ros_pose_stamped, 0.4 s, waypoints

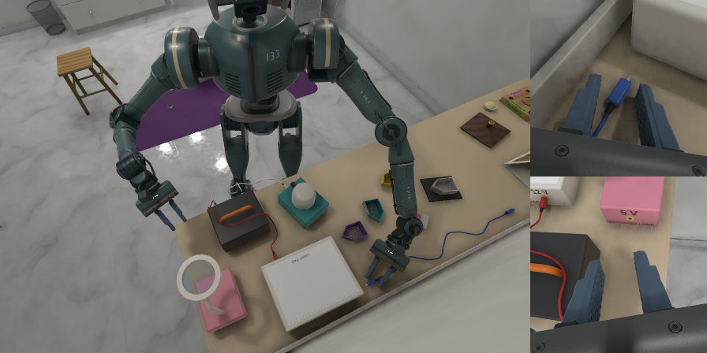R 504 -245 205, 53 47 -71, 66 -75 0, 30. L 647 365 21, 68 -51 -53, -68 -70 -21, 34. Base. Camera 801 61 962, -51 -4 -86, 1 100 -6
right_pose: {position: {x: 0.5041, y: -0.2449, z: 0.2046}, orientation: {x: -0.864, y: -0.328, z: -0.357, w: 0.135}}
right_gripper: {position: 0.0298}
left_pose: {position: {x: 0.6469, y: 0.3650, z: 0.0207}, orientation: {x: 0.790, y: -0.377, z: 0.475, w: 0.094}}
left_gripper: {position: 0.0336}
base: {forward: 0.0000, left: 0.0000, turn_left: 0.000}

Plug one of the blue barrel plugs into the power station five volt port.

left_pose: {position: {x: 0.6488, y: 0.3640, z: 0.0143}, orientation: {x: 0.791, y: -0.375, z: 0.475, w: 0.094}}
